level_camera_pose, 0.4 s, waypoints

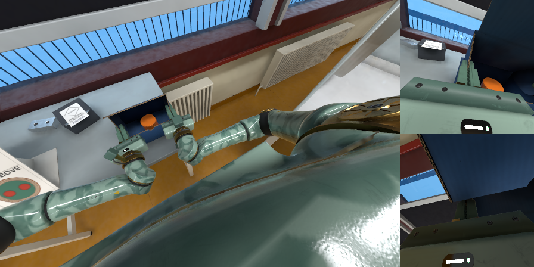R -125 421 352, -46 -3 89, -89 -4 -46, 3. L -293 419 255, -53 -3 85, 85 -5 53, 3. Base. Camera 1387, 0 87 49, 100 0 0
R469605338454497589411496454003 L427605314447497585585495553003 B500500500

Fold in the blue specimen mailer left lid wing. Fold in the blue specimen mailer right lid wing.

R468606338453499588412497453030 L428606314449499586586496551000
